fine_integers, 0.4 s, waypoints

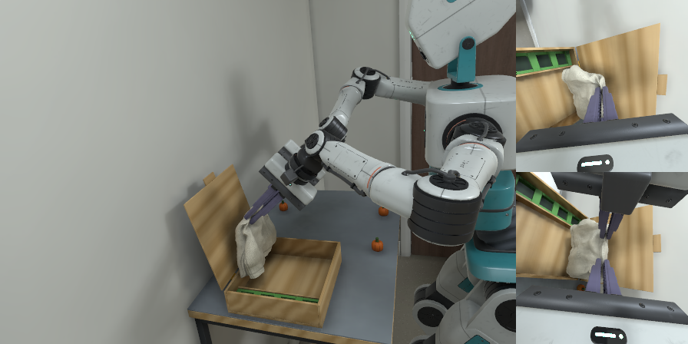R 527 275 198, 62 54 -58, 67 3 74, 7. L 524 359 197, 74 4 -67, 67 4 74, 5. Base. Camera 120 1075 609, 43 -83 -34, -90 -41 -14
52678,27545,19824,15776,21052,13326,651,52406,35859,19709,16858,17844,7930,549,0,0,0

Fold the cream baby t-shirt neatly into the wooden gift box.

52706,27397,18595,15765,21050,13323,726,52430,35786,18456,16853,17848,7939,718,-7,5,-1
